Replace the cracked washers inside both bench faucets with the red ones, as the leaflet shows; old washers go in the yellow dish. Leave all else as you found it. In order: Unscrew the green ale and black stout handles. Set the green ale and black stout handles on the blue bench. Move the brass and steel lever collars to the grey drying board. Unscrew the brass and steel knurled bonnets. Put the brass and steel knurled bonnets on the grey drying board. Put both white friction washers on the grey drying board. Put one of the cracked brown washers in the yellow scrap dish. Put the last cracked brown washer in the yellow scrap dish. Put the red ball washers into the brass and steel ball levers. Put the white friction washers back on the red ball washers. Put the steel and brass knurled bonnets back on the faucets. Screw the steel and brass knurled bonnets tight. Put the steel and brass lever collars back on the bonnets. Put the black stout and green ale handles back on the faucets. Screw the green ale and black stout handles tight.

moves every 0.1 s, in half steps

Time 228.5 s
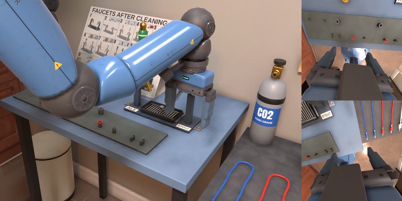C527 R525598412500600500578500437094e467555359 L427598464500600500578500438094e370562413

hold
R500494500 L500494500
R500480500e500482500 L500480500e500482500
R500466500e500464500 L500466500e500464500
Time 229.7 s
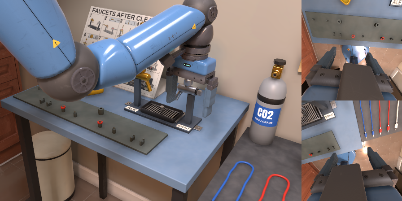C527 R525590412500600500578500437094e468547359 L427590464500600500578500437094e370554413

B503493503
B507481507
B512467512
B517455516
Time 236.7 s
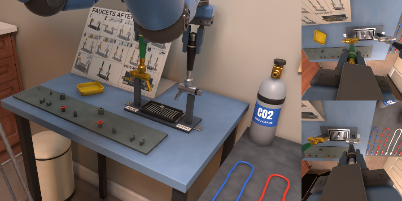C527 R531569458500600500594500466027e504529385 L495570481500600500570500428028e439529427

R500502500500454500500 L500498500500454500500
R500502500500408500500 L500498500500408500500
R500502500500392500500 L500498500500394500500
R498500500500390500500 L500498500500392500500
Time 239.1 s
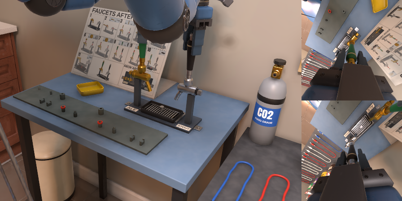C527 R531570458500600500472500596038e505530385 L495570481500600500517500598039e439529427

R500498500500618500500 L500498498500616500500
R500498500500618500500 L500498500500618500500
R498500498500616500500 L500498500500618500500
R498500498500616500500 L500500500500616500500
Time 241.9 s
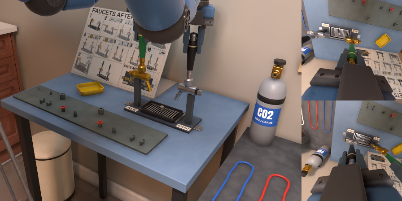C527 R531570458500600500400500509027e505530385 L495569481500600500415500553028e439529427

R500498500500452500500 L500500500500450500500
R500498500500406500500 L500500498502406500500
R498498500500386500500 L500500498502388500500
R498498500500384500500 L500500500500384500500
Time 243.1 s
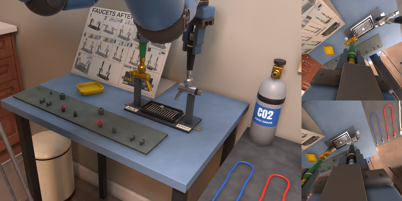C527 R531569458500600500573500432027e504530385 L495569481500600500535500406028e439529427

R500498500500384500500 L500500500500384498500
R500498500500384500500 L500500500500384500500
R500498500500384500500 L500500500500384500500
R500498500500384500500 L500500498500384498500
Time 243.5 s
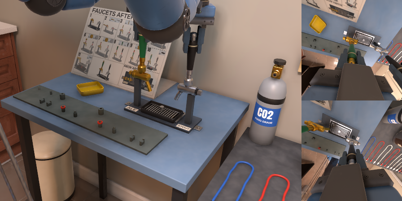C527 R531569458500600500599500513027e505530385 L495569481500600500595500468028e439529427

R500498500500384500500 L500500498500384498500
R500498498500382500500 L500500500500382500500
R500498498500382500500 L500500500500382500500
R500498500500384500500 L500500500500384500500
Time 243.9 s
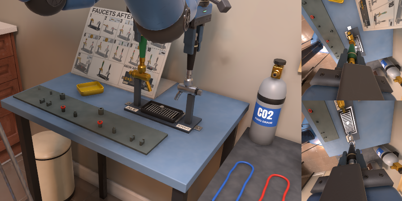C527 R531569458500600500551500586027e505529385 L495569481500600500584500554028e439529427

R500498500500384500500 L500500500500384498500
R498498500500384498500 L500500500500384498500
R498498498500384498500 L500500500500384500500
R500498500500382500500 L500500500500382500500
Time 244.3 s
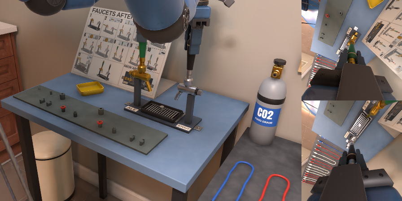C527 R531569458500600500466500594027e504530385 L495569481500600500511500599028e439529427

R500498500500384502500 L500500498502382500500
R500498500500392500511 L500500498502392500511
R500500498500432500500 L500500500500434500500
L500500500500478500500
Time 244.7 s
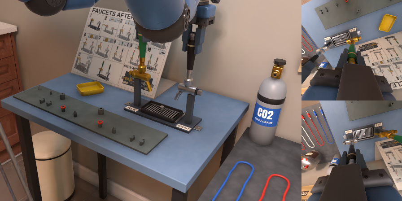C527 R531569458500600500417500555027e505529385 L495569481500600500450500587028e439529427

L498500500500496500500
R500500500500500500500
hold
hold
hold
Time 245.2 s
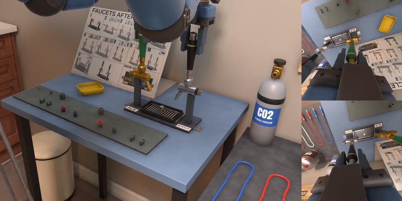C527 R531569458500600500416500555038e505529385 L495569481500600500449500586039e439529427

R498498498500550500500 L500500500500550500500
R498498500500600500500 L500500500500600500500
R500500500500614500500 L500498498500616500500
R500500500500616500500 L500498498500616500500
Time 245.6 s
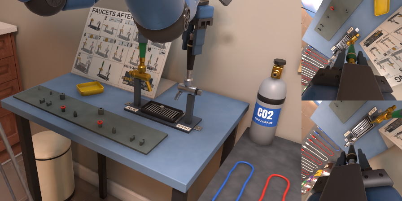C527 R531569458500600500461500592038e505529385 L495569481500600500507500600039e439529427

R500500498500618500500 L500500500500616500500
R500498498500616500500 L500500500500616500500
R500498500500616500500 L500498500500616500500
R500498500500616500500 L500498500500616500500
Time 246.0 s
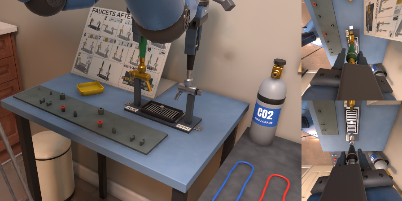C527 R531569458500600500548500588038e505529385 L495569481500600500582500558039e439529427

R500500500500616500500 L500500500500616500500
R500500500500616500500 L500500500500616500500
R498500500500616500500 L500500498500618500500
R498498500500618500500 L500498498500618500500
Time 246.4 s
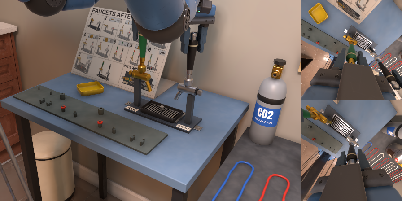C527 R531569458500600500598500518038e505529385 L495569481500600500596500472039e439529427

R500498498500618500500 L498498500500616500500
R500498498500616500500 L498498500500616500500
R500500500500616500500 L500500500500616500500
R500500500500616500500 L500500500500616500500
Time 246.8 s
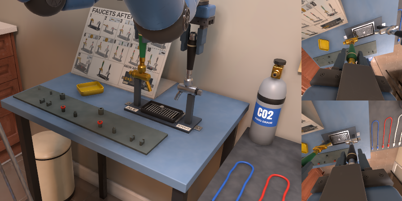C527 R531569458500600500576500435038e504529385 L495569481500600500539500408039e439529427

R500500500500616500500 L500500500500618500500
R500500500500616500500 L500500498502616500500
R500498500500618500500 L500498498502616500500
R500498498500616500500 L500498500500616500500
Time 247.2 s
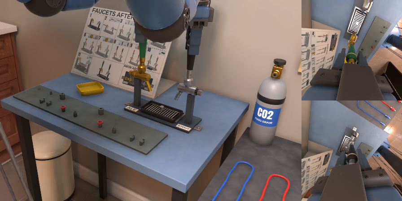C527 R531569458500600500497500400038e505529385 L495569481500600500453501412039e439529427

R500500498500616500500 L500498500500616500500
R498500500500616500500 L500500500500616500500
R498500500500616500500 L500500498500618500500
R500500500500618500500 L500500500500618500500
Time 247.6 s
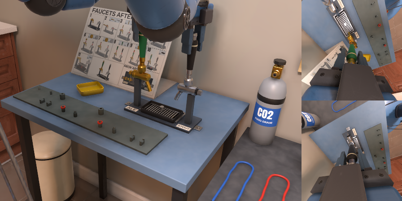C527 R531569458500600499420499440038e505529385 L495569481500600500402500482039e439529427

R500500498500618498500 L498500500502616500500
R500498498500608498462 L498498500502608500462
R498498500502566500500 L500498498500568500500
R500498500502522500500
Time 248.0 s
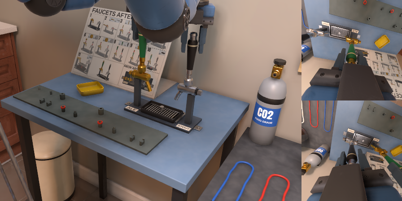C527 R531569458500600500400500509038e505529385 L495569481500600500415500552039e439529427

hold
hold
hold
R500500500500492500500 L500500500500492500500
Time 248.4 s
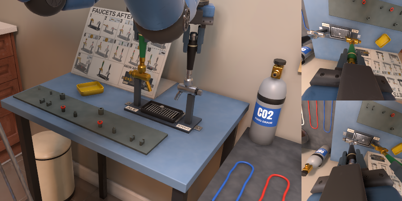C527 R531569458500600500400500510027e505530385 L495569481500600500415500553028e439529427

R500500500500450500500 L500500500500450500500
R500500500500406500500 L500500500500406500500
R500500500500388500500 L500500500500388500500
R500500500500384500500 L500500500500384500500
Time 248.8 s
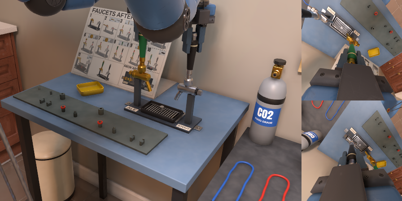C527 R531569458500600500412500453027e505529385 L495569481500600500400500497028e439529427

R500500500500384500500 L500500500500384500500
R500500500500384500500 L500500500500384500500
R500500500500384500500 L500500500500384500500
R498500500500382500500 L500500500500384500500
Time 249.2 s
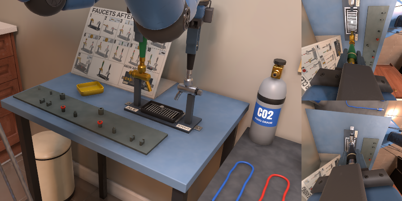C527 R531569458500600500481500402027e505529385 L495569481500600500440500420028e439529427

R498500500500382500500 L500500500500384500500
R500500500500384500500 L500500498500382500500
R500500500500384500500 L500500498500382500500
R500500500500384500500 L500500500500384500500
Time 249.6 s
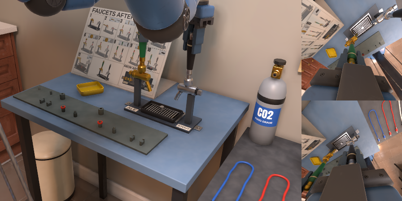C527 R531569458500600500565500424027e505529385 L495569481500600501525501403028e439529427

R500500500500384500500 L500500500498384498500
R500500500500382500500 L500500500500384498500
R500500500500382500500 L500500500500384500500
R500500500500384500500 L500500500500384500500
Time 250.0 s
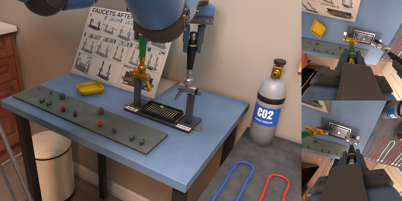C527 R531569458500600500600500503027e504529385 L495569481500600500591500458028e439529427

R500500500500384500500 L500500500500382498500
R500500498500384500500 L500500500500382498500
R500500498500384500500 L500500500500384500500
R500500500498384500500 L500500500500384500500
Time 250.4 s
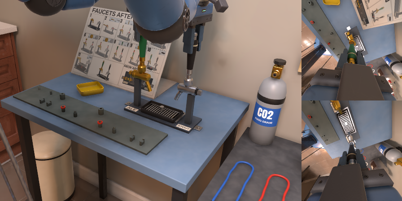C527 R531569458500600501561499579027e504530385 L495569481500600500590500544028e439529427

R500500500498384500500 L500500500500384500500
R500500500500382500500 L500500500500384500500
R500500498500382500500 L500500500500382500500
R500500498500384500500 L500500500502382500500
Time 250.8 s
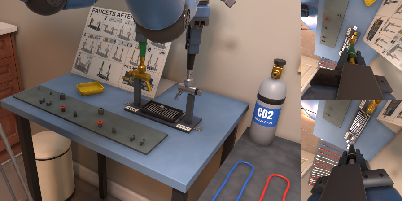C527 R531569458500600500476500597027e505529385 L495569481500600500522500598028e439528427

R500500500500384500500 L500500500502384500500
R500500500498390500511 L500500500500392500511
R500500500500432500500 L500500500500432500500
R500500500500478500500 L500500500500476500500
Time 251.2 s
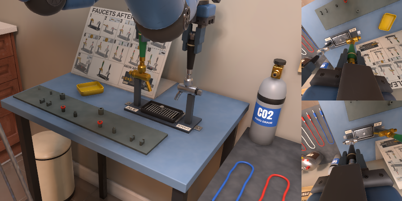C527 R531569458500600500417500556027e505529385 L495569481500600500451500587028e439529427

hold
R500500500500500500500
hold
hold
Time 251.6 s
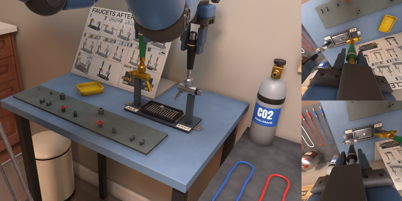C527 R531569458500600500416500555038e505529385 L495569481500600500450500586039e439529427

hold
hold
R500498498500550500500 L500500500500550500500
R500500500500600500500 L500500500500600500500
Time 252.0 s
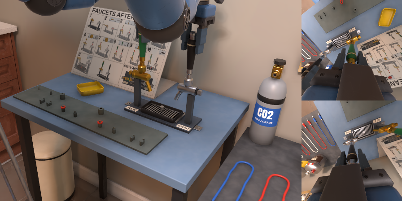C527 R531569458500600500434500575038e505529385 L495569481500600500474500597039e439529427

R500500500500614500500 L500498500502614500500
R498498500500616500500 L500498498500616500500
R498498498500616500500 L500500498500616500500
R500500498500616500500 L498500500500616500500
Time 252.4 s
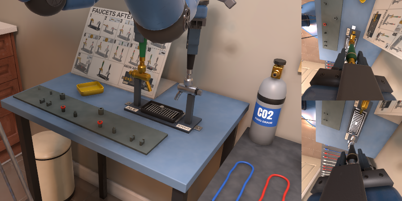C527 R531569458500600500516500599038e505529385 L495569481500600500558500581039e439529427

R500500500500616500500 L498500500500616500500
R500498500500616500500 L500498500500616500500
R500498500500616500500 L500498500500616500500
R500500500498616500500 L500500500500616500500
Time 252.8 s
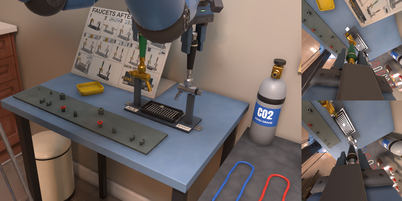C527 R531569458500600500587500550038e505530385 L495569481500600500600500506039e439529427

R500500500500616500500 L500500498500616500500
R500498500500618500500 L500500498500618500500
R498500498500616500500 L500498500500616500500
R500500498500616500500 L500498500500616500500
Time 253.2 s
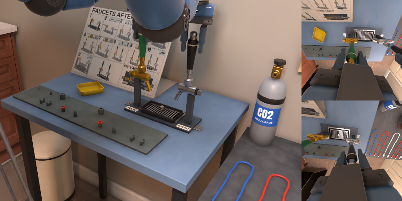C527 R531569458500600500593500464038e505529385 L495569481500600500567500426039e439529427

R500500500500616500500 L500500500500616500500
R500498500500616500500 L498500498500616500500
R498498500500616500500 L500498500502616500500
R498500500500616500500 L500500500502616500500
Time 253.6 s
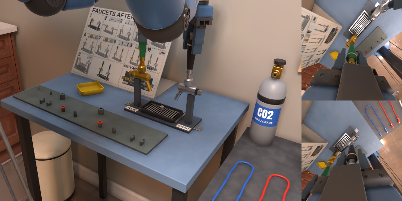C527 R531569458500600500530500405038e505529385 L495569481501600500485501401039e439529427

R500500500500616500500 L500500498500616500500
R500500498500618500500 L500500498500618500500
R500498498500618500500 L500498500500618500500
R500500500500616500500 L500498500500616500500
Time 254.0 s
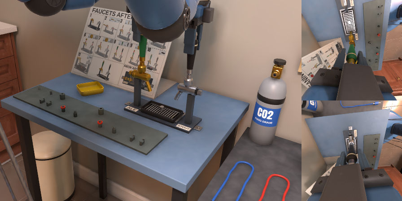C527 R531569458500600500444500417038e505529385 L495569481500600500413500450039e439529427

R500500500500616500500 L498498500500616500500
R500500500500616498500 L498500500502616500500
R500498498500616498500 L500500500502616500500
R498498498500608500462 L500500498500608500462
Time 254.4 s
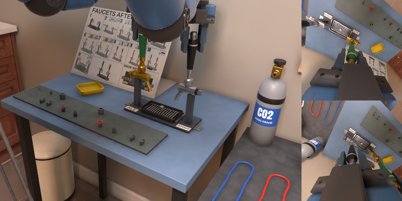C527 R531569458500600500401500490038e505529385 L495569481500600500406500535039e439529427

R500500500500568500500 L500498498500568500500
R500500500
L500500500
hold
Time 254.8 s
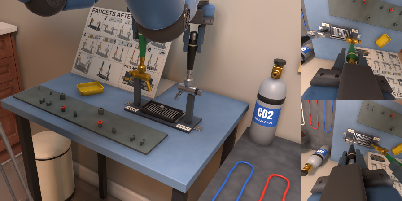C527 R531569458500600500400500510028e505529385 L495569481500600500415500553039e439529427

L500500500500500500500
hold
hold
R500498500500492500500 L500498500500492500500
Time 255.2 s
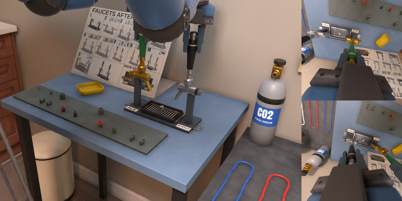C527 R531569458500600500400500508028e505529385 L495569481500600500415500552028e439529427

R500498500500452500500 L498498500500450500500
R500498500500408500500 L498498500500406500500
R500498498500388500500 L500498498500388500500
R500498498500384502500 L500498498500384500500
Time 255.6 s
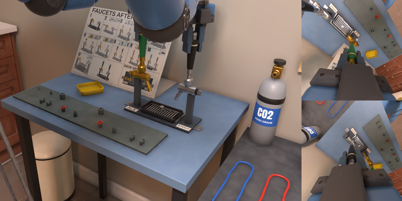C527 R531569458500600500418500443028e504529385 L495569481500600500401500485028e439529427

R500498498500382502500 L500498498500384500500
R498498500500384500500 L500498500500384500500
R498498498500384500500 L500496500500382500500
R498496498500384500500 L498496498500384500500
